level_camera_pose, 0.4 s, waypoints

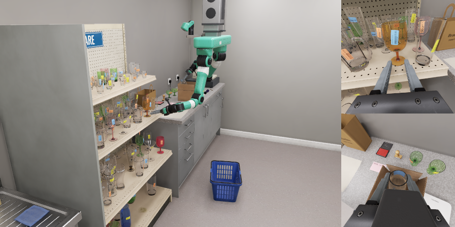R 121 597 2896, -64 76 -9, 7 18 98, 46. L -145 671 2036, -84 31 44, 46 0 89, 35. Base. Camera 1062, 0 32 95, 100 1 0
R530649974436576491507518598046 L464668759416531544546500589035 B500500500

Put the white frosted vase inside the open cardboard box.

R536670971466593486522522595036 L450671766415531544546500589036
